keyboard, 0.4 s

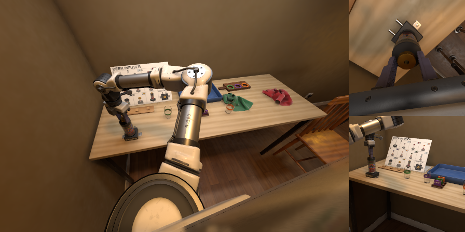R -278 489 405, -1 100 0, 91 1 -41, 40. Camera 662, 0 75 66, 100 0 0

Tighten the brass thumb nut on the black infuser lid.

> d1 q47
